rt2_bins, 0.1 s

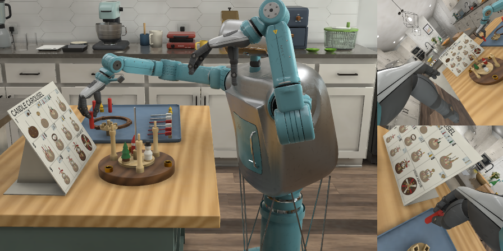R 677 -354 115, 0 0 -100, 98 18 0, 9, tips 15 34 124, 24 57 126, 6 59 126. L 420 316 381, 23 -11 -97, -87 42 -26, 96, tips 15 12 123, 21 -106 124, 4 -106 125. Base. Camera 875 1480 626, -30 -91 -30, -95 31 0

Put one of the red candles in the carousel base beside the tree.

0 128 128 150 128 128 128 255 128 128 128 128 128 128 128 128 128 128 128 128 128 128 128 0 128 128 128 128 128 128 128 128 128 128 128 128
